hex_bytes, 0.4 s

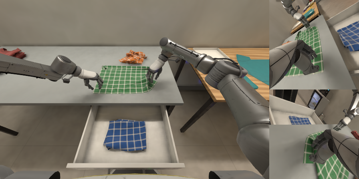R 144 516 551, -1 100 0, -83 -1 -56, 30, tips 15 28 134, 25 74 135, 6 74 135, -11 74 131. L -267 515 467, 1 100 1, -95 1 -32, 31, tips 15 -27 134, 25 -75 136, 7 -75 135, -11 -75 131. Base. Head 0 49. Camera 1363, 0 75 66, 100 0 0

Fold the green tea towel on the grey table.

7FD7B28FB800800800B618008008008008008008008008008008008007B77FC914800800800B1A800800800800800800800800800800800800800800800800800
